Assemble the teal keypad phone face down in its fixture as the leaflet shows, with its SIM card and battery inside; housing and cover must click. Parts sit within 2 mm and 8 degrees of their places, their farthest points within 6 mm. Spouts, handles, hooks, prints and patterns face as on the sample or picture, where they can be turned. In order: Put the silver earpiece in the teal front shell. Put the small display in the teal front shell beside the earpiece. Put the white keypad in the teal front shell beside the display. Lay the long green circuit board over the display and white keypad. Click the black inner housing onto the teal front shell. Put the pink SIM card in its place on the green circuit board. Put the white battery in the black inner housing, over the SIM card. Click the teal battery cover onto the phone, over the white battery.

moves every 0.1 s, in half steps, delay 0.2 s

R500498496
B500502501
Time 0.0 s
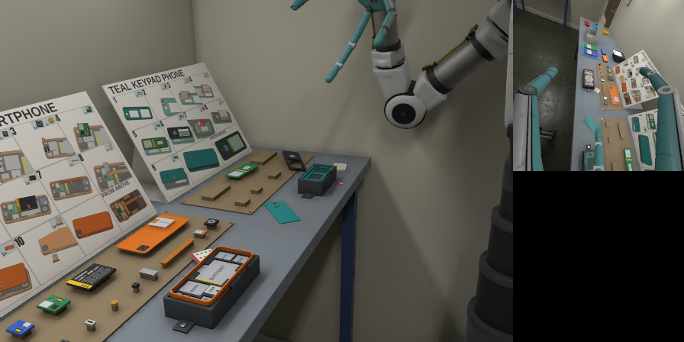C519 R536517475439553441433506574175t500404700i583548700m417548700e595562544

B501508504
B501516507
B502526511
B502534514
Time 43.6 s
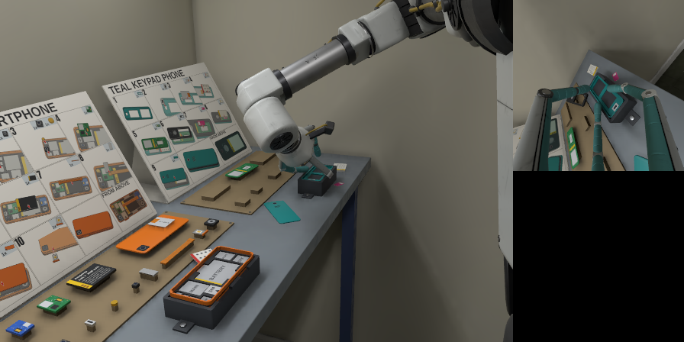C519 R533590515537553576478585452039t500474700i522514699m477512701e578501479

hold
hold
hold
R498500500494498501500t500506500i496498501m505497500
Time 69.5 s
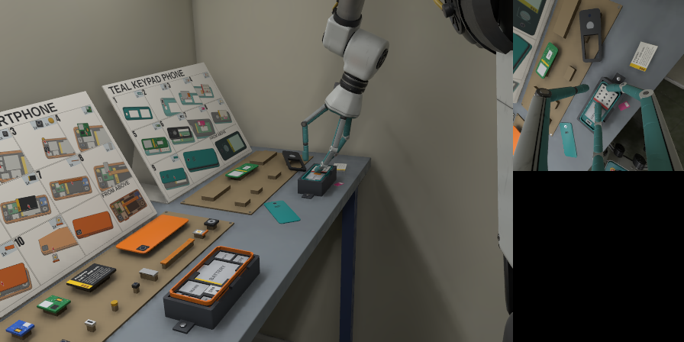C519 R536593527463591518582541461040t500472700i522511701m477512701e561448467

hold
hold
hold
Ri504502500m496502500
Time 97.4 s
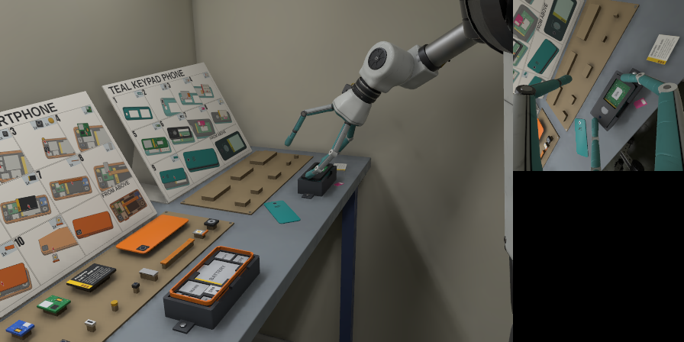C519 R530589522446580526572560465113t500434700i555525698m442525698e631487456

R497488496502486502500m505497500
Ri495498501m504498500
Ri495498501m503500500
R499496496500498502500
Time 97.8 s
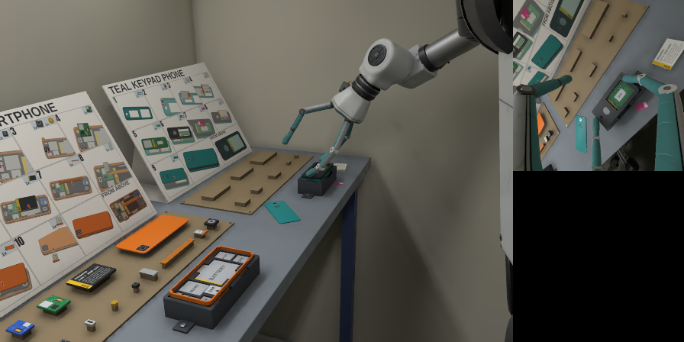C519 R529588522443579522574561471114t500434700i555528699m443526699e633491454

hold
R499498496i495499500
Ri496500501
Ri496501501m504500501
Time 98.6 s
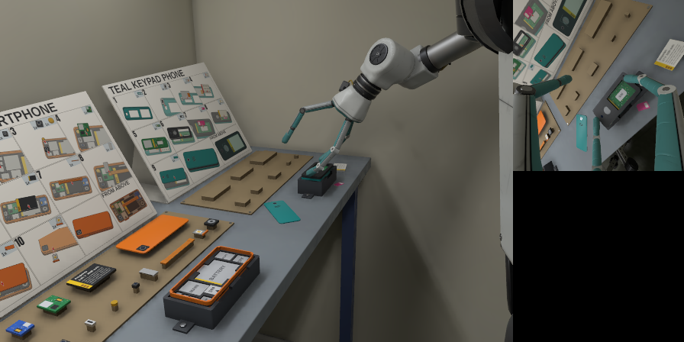C519 R529588522442579521574562472115t500434700i557531700m444526699e634492454

hold
hold
R500498498500510498500
R500498498500518500500
R498500498500518500500
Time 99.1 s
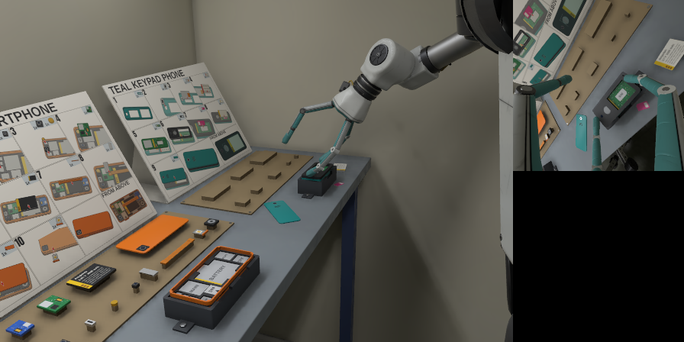C519 R529588522443579522573562471115t500434700i556531700m444526699e634491454

R498502498
hold
hold
hold
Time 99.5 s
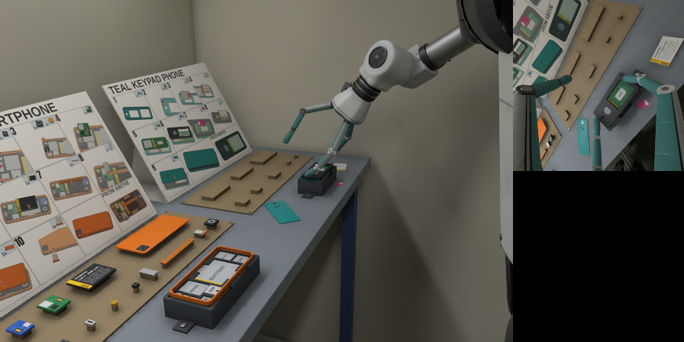C519 R529588522444579526571562466115t500434700i556529700m444528699e632487455

Ri497503500m504500500
Ri497503501
hold
Ri507504500m491505499
Ri511506499m489505499
Rm490505499
Ri509507498m497501500
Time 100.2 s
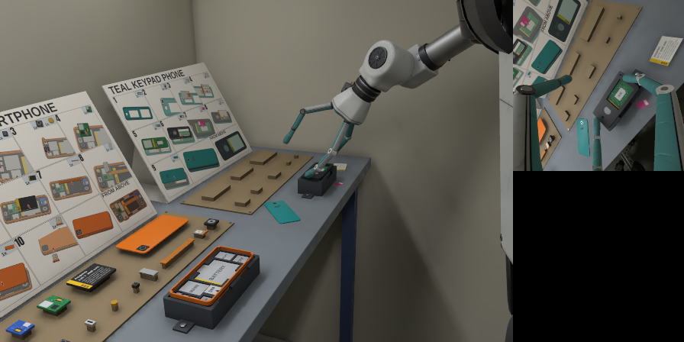C519 R529588522445579527571562466119t500434700i557529700m440530699e632486455

Ri499502500m502501501
Ri496500500m503502501
Ri495499501m503502501
Ri497500500
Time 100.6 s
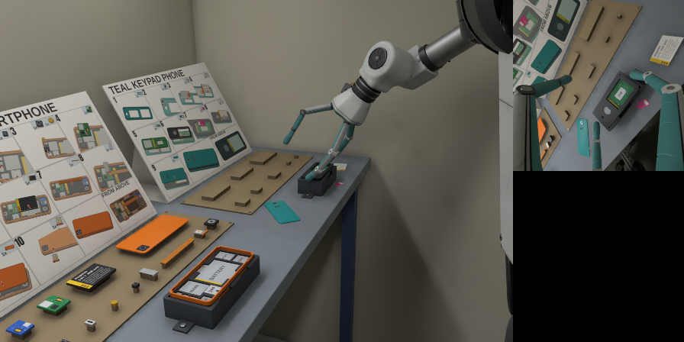C519 R529589522444579526571562466130t500434700i567536699m435534699e632487455

Rm501501500
hold
R498498498
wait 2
R498494498t500495500i499500500m501500500
R498488498
R500482498
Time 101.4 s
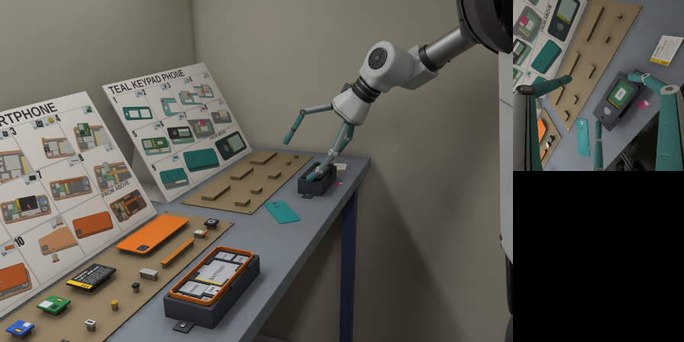C519 R529589522444579526571562466127t500434700i563536699m438536699e632487455

R500478496
R500478496
R498482498
R498488498
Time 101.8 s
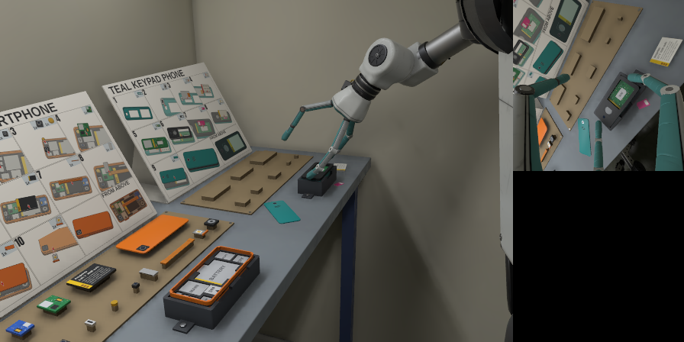C519 R529586522444579526571562466130t500429700i562536699m438536699e633485454

hold
hold
hold
Rt500494500i490495501m509495501
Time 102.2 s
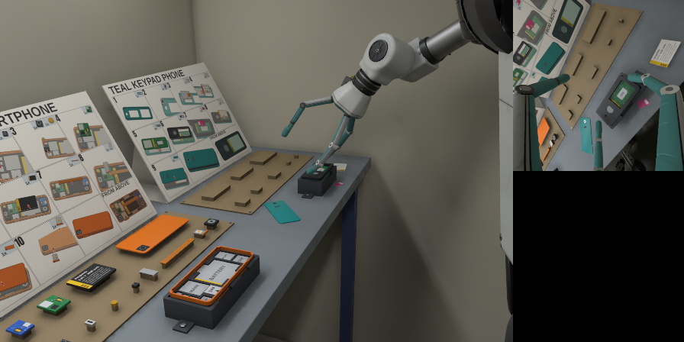C519 R529585522444579526571562466130t500429700i562536699m438536699e633485454

Rt500500501i489494501m510494501
Rt500500502i490494501m510494501
Rt500500501i490494500m510494500
Rt500497501i490494500m510494500
Rt500495500i490494500m510494500
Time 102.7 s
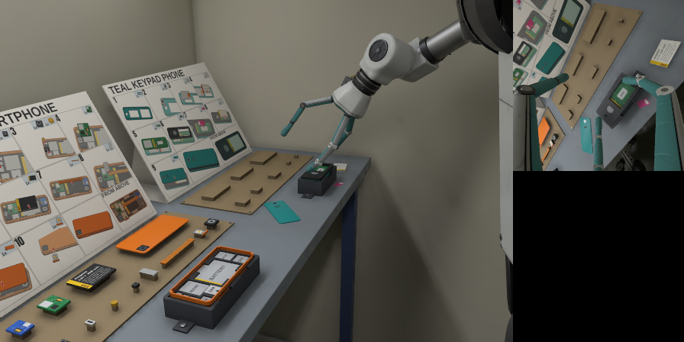C519 R529585522444579526571562466115t500428701i552530700m448530700e633485454

Rt500495500i490494500m510494500
Rt500495500i491495500m509495500
Rt500495500i492495500m509495500
Rt500495500i492495500m508495500
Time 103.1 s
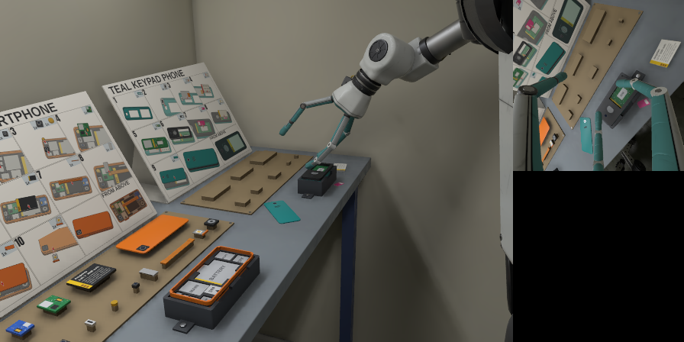C519 R529585522444579526571562466099t500422702i539522700m461523700e633485454

Rt500495500i492496500m508495500
Rt500495500i492496500m508496500
Rt500494499i493496499m508496499
Rt500494498i493495499m508496499
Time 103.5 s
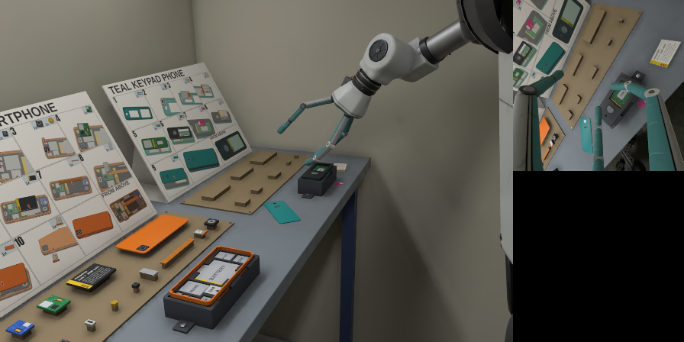C519 R529585522444579526571562466087t500415701i528516700m472516700e633485454

R505494495500502498500t500496499i496497500m504497500
R517488490500506498500t500498500i496498500m504498500
R541486481502516500500t500499500e523480475
R572486471502530502500t500498500i498499500e532454458
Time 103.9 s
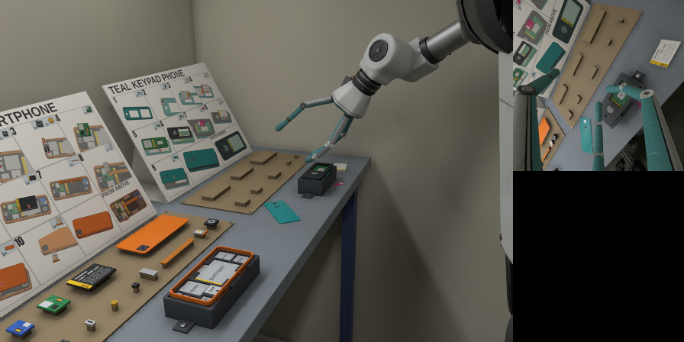C519 R529585522445579526571561466079t500408700i520511700m481511700e633484454

R591500463501542504500t500497500e517424460
R594518459503548504500t500497500
R577538463504546502500
R554556472504540502500
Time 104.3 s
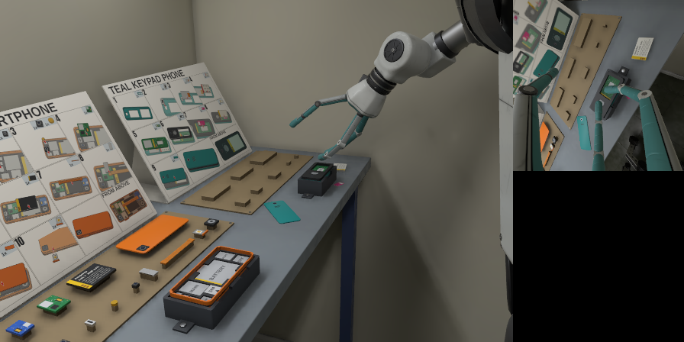C519 R540583519448578535565562456077t500405700i517510700m483510700e636475448

R532562484502532502500
R515552492502522500500
R508534497
hold
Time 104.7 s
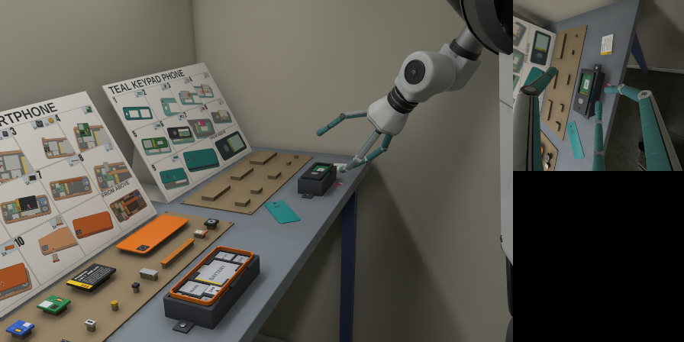C519 R551591515457577547552564443078t500403700i517510700m483510700e623459453

hold
hold
hold
hold
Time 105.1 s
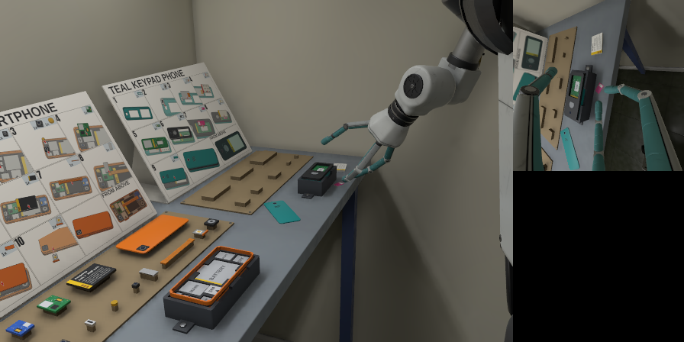C519 R552596515460577550549564441078t500404700i517510700m483510700e618460457

hold
hold
R496496498
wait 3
R494498503
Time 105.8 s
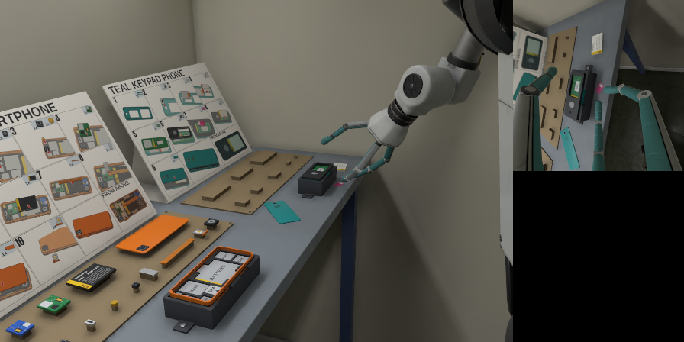C519 R552596515460577550549564441078t500404700i517510700m483510700e617459458

R487502510
R477508521500500502500
R472516529
R476522527
R481526520
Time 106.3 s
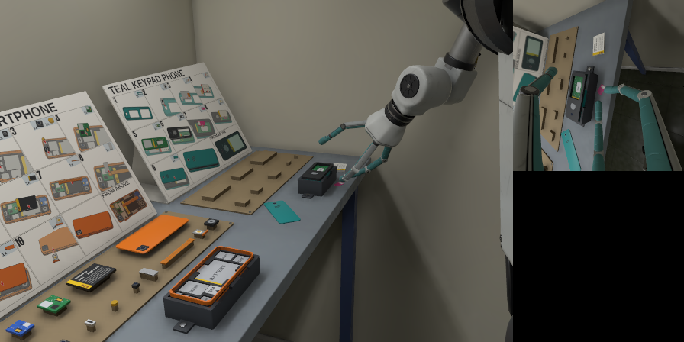C519 R550597517459577550549564441078t500404700i517510700m483510700e616462459

R489522509
R494514503
hold
hold
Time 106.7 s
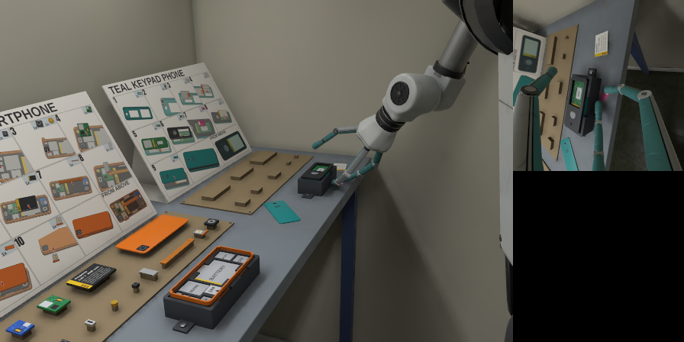C519 R547601521459576550548564441078t500404700i517510700m483510700e614466462

Ri501501500m499501500
Ri501502500
Ri501503500
Rm498502501
Ri497500501m503500501
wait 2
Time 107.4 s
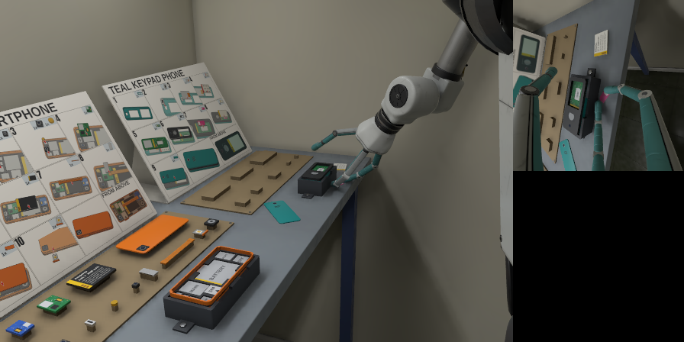C519 R547601521459576550548565441077t500404700i517509699m483509699e614466463

Ri500501500m500501500
Ri502502501m499501501
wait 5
R502490496
R507478493
R514460488500510500500
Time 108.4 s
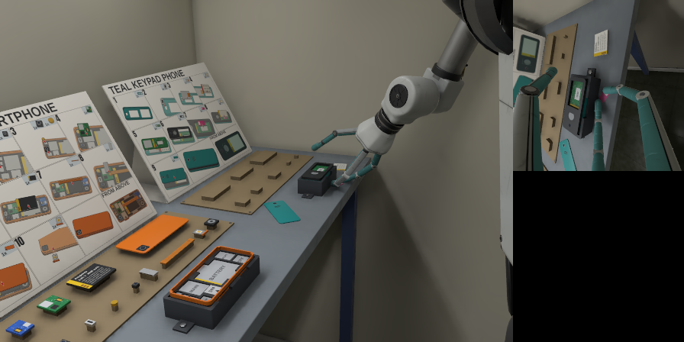C519 R547601521459576550548565441074t500404700i515508700m485508700e614466463

R518448484500518500500
R514456486500518500500
hold
hold
